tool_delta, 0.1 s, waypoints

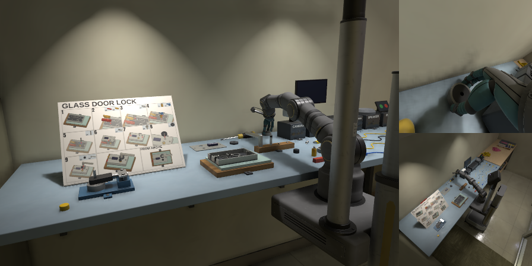R 369 321 1475, -16 98 13, 63 0 78, 46, tips 13 8 105, 20 66 105, 5 66 105. Base. Camera 339, -1 21 98, 100 4 0

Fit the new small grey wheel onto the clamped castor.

R501499495500500500485t501514499i500493499m500491499 B500500500
